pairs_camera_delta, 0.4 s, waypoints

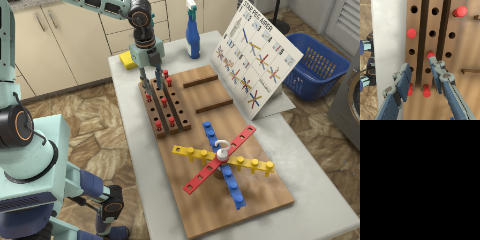R -93 -121 1008, 7 65 76, 79 -50 35, 36. Base. Camera 843, -8 -65 -76

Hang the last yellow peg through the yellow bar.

position x=-58 y=-72 z=+106 rotation rx=+1.8 ry=+11.2 rz=+13.0 | base forward=+0 left=+0 turn_left=+0.0
